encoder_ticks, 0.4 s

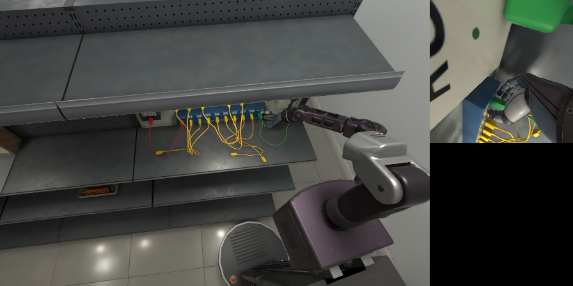R joints 60 48 -83 82 95 -27 143, 599 -135 1137, 59 80 -10, 1 -13 -99, 32, tips 13 17 105, 18 62 106, 3 61 106, -10 60 102, -23 62 92. Torso joints 940. Base. Camera 32 276 2001, 48 -14 -87, -29 -96 -1
2733,2599,1101,2985,3133,1737,3673,32,13,17,105,18,62,106,3,61,106,-10,60,102,-23,62,92,940,0,0,2048

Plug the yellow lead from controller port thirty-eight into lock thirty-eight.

2728,2627,1100,3017,3125,1743,3683,31,13,17,105,18,61,106,3,61,106,-10,61,103,-23,63,91,940,0,0,2048
